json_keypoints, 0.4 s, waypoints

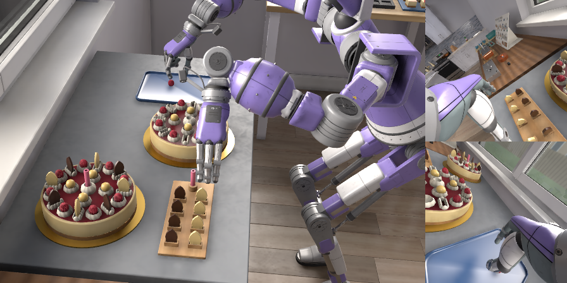R 590 -154 878, 0 0 -100, 92 40 0, 24, tips 15 20 125, 15 74 126, 6 43 74, -10 40 66. L 561 442 983, 0 0 -100, -18 -98 0, 96, tips 15 12 123, 21 -106 124, 4 -106 125, -13 -107 122. Base. Camera 678 1414 1756, -11 -80 -59, -99 10 4
{"right": {"points": [590.4, -154.7, 997.6, 570.0, -162.9, 877.5, 610.6, -145.3, 877.6], "thumb": [14.8, 19.6, 124.7], "index": [15.5, 74.3, 125.5], "middle": [6.2, 43.4, 74.2], "ring": [-10.2, 40.4, 66.1]}, "left": {"points": [561.1, 442.2, 1103.1, 549.8, 385.1, 983.2, 571.3, 499.2, 983.1], "thumb": [15.1, 12.0, 123.1], "index": [21.1, -105.7, 124.2], "middle": [4.0, -106.2, 125.3], "ring": [-12.5, -106.9, 121.5]}, "base": [0.0, 0.0, 0.000]}

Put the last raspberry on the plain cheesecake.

{"right": {"points": [610.1, -203.1, 968.6, 589.5, -210.3, 848.5, 631.0, -194.9, 848.7], "thumb": [14.8, 19.5, 124.8], "index": [15.5, 74.2, 125.5], "middle": [6.2, 43.5, 74.3], "ring": [-10.2, 40.5, 65.6]}, "left": {"points": [561.2, 442.2, 1103.0, 549.9, 385.2, 983.0, 571.3, 499.2, 982.9]}}
